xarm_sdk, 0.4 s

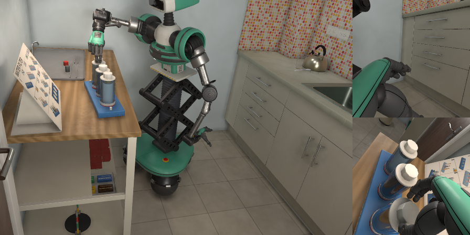R 542 19 1037, 2 -2 -100, 59 81 0, 50, tips 15 14 125, 24 79 125, 6 80 126, -10 41 65, -22 40 58. L -112 350 508, -77 32 -55, 60 63 -48, 96, tips 15 12 123, 21 -106 124, 4 -106 125, -13 -107 122, -28 -104 102. Base. Camera 1288 1376 1532, -63 -62 -47, -74 66 12
right.set_servo_cartesian([541.9, 19.0, 1037.1, -179.8, 1.2, 143.9])
right.set_gripper_position(447)
right.move_thumb(14.9, 13.9, 124.5)
right.move_index(23.5, 78.8, 125.1)
right.move_middle(6.2, 80.0, 125.6)
right.move_ring(-10.1, 40.6, 65.3)
right.move_little(-21.8, 39.7, 58.3)
left.set_servo_cartesian([-111.8, 350.0, 508.5, -138.9, -42.9, 105.7])
left.set_gripper_position(850)
left.move_thumb(15.1, 12.0, 123.1)
left.move_index(21.1, -105.7, 124.2)
left.move_middle(4.0, -106.2, 125.3)
left.move_ring(-12.5, -106.9, 121.5)
left.move_little(-28.1, -104.4, 102.2)
base.move(0.0, 0.0, 0.0)

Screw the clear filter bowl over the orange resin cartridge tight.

right.set_servo_cartesian([540.6, 15.6, 1035.0, -179.3, 0.4, 188.5])
right.set_gripper_position(448)
right.move_thumb(15.0, 14.0, 124.5)
right.move_index(23.5, 78.3, 125.0)
right.move_middle(6.2, 79.8, 125.6)
right.move_ring(-10.1, 40.7, 66.4)
right.move_little(-20.9, 39.6, 59.7)
left.set_servo_cartesian([-111.9, 350.1, 508.3, -138.9, -42.8, 105.7])
base.move(0.0, -0.1, 0.0)
